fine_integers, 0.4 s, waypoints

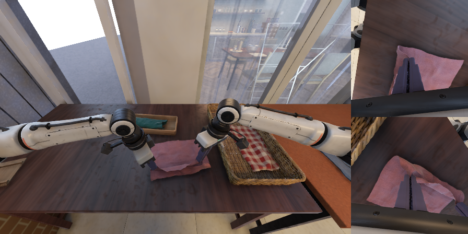R 429 -107 71, -1 19 -98, -56 81 16, 2. L 399 93 62, 3 -18 -98, 85 52 -7, 2. Base. Head 0 40. Camera 155 0 534, 77 0 -64, 0 -100 0
42866,-10748,7089,-8994,29479,2875,247,39939,9325,6205,14667,26390,-2254,197,0,0,0,-17,6985

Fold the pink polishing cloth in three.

43855,-10657,6839,-6901,30374,2398,0,40669,9461,5915,13425,27460,-1925,500,-4,-6,-1,-17,6964
